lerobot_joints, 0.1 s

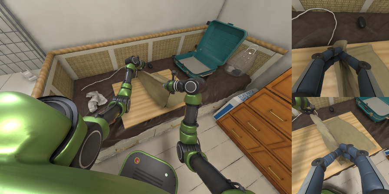R joints -22 26 120 40 -99 94, 596 64 294, 67 26 -70, 40 -92 4, 0, tips 0 -3 145, 12 6 149, -12 12 145. L joints 15 43 68 34 -66 94, 838 384 179, 54 28 -79, 54 -84 8, 0, tips 0 6 145, 12 -4 147, -12 -5 146. Torso joints 293. Base. Head 22 52. Camera 104 29 769, 57 23 -79, 37 -93 0
{"right_j1.pos": -22.4, "right_j2.pos": 26.1, "right_j3.pos": 119.6, "right_j4.pos": 39.6, "right_j5.pos": -99.0, "right_j6.pos": 94.2, "right_grip.pos": 0, "right_thumb_x.pos": 0.0, "right_thumb_y.pos": -3.0, "right_thumb_z.pos": 145.1, "right_index_x.pos": 11.5, "right_index_y.pos": 6.3, "right_index_z.pos": 148.7, "right_middle_x.pos": -11.5, "right_middle_y.pos": 12.0, "right_middle_z.pos": 144.7, "left_j1.pos": 15.0, "left_j2.pos": 43.2, "left_j3.pos": 67.8, "left_j4.pos": 34.3, "left_j5.pos": -65.7, "left_j6.pos": 94.0, "left_grip.pos": 0, "left_thumb_x.pos": 0.0, "left_thumb_y.pos": 5.8, "left_thumb_z.pos": 144.9, "left_index_x.pos": 11.5, "left_index_y.pos": -4.5, "left_index_z.pos": 146.6, "left_middle_x.pos": -11.5, "left_middle_y.pos": -4.6, "left_middle_z.pos": 146.3, "t1.pos": 292.7, "forward.pos": 0.0, "left.pos": 0.0, "turn_left.pos": 0.0, "pan.pos": 22.0, "tilt.pos": 52.0}

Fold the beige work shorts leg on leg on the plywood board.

{"right_j1.pos": -24.4, "right_j2.pos": 25.4, "right_j3.pos": 120.8, "right_j4.pos": 38.2, "right_j5.pos": -98.7, "right_j6.pos": 95.4, "right_grip.pos": 0, "right_thumb_x.pos": 0.0, "right_thumb_y.pos": 10.1, "right_thumb_z.pos": 138.1, "right_index_x.pos": 11.5, "right_index_y.pos": -10.6, "right_index_z.pos": 140.6, "right_middle_x.pos": -11.5, "right_middle_y.pos": 7.1, "right_middle_z.pos": 142.7, "left_j1.pos": 16.2, "left_j2.pos": 42.0, "left_j3.pos": 69.8, "left_j4.pos": 34.9, "left_j5.pos": -67.6, "left_j6.pos": 93.1, "left_grip.pos": 0, "left_thumb_x.pos": 0.0, "left_thumb_y.pos": -22.1, "left_thumb_z.pos": 126.9, "left_index_x.pos": 11.5, "left_index_y.pos": 18.4, "left_index_z.pos": 133.7, "left_middle_x.pos": -11.5, "left_middle_y.pos": 17.4, "left_middle_z.pos": 134.3, "t1.pos": 292.7, "forward.pos": 7.8, "left.pos": -8.5, "turn_left.pos": 0.2, "pan.pos": 22.0, "tilt.pos": 52.0}
